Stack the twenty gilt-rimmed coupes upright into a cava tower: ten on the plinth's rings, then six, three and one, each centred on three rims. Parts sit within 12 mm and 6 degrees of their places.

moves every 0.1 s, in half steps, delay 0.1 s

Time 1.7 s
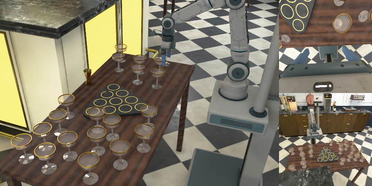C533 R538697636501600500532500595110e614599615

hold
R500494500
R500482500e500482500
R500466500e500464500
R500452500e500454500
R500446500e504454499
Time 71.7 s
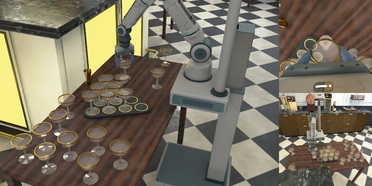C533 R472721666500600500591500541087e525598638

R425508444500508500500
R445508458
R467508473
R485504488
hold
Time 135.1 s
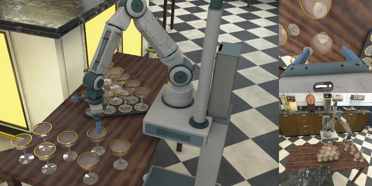C533 R452721515500600500472500596106e489597562

R499512486
hold
hold
hold
R499510503
R497522503
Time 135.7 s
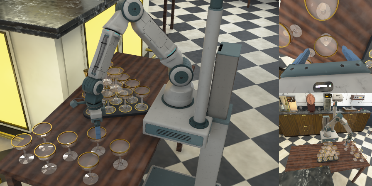C533 R452723514500600500472500596106e488599560

R497534503
R499538503
R500532500
R500522500
R500510500
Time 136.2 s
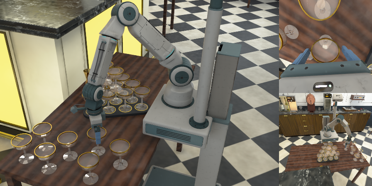C533 R451731514500600500473500596106e484603558

hold
hold
R501500502500500500477
hold
hold
R500500500
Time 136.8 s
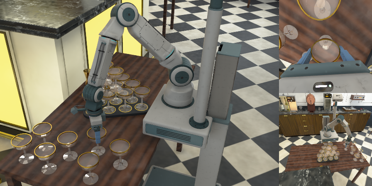C533 R451732514500600500472500596085e483603558

R500498500
R500488500
R501474502
R508452514
R516432530
R527424552500498500500e567450549
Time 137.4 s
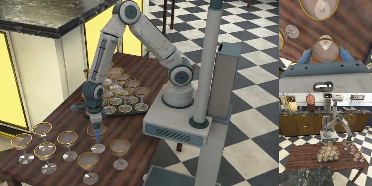C533 R452727515500600500473500596085e486600560

R534426570500496500500e580448555
R539432583500496500500e590448548
R543438586500496500500e600450536
R544442590502496499500e608454522
R544444590502496499500
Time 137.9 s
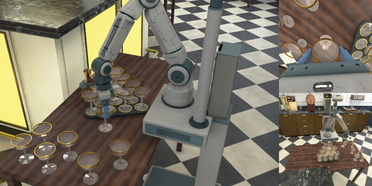C533 R461708533500600499470501595085e509586572

R545448592500496500500
R548450593500496500500
R548454595502496499500
R548456593502494499500
R550460594500494500500
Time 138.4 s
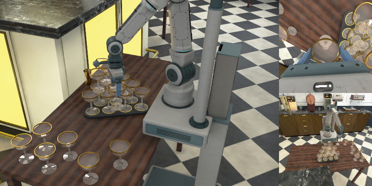C533 R474694560500600500466500594085e543578558

R553462595500496500500
R554468599502496499500
R552474600502496499500
R549480603502496499500
R543484608502494499500
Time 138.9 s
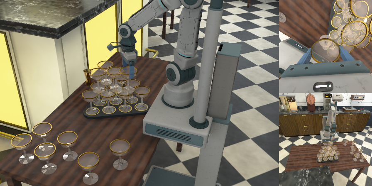C533 R488686585500600499462501593085e552578549

R525494613
R506506614502496499500
R479518609502496499500
R457528599500496500500
R439534580
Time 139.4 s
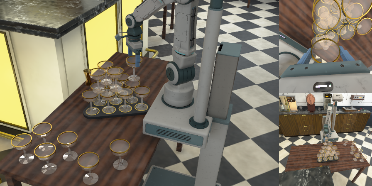C533 R490687613500600500459500591085e542578568

R435534558
R447526534
R465518516
R483508507
hold
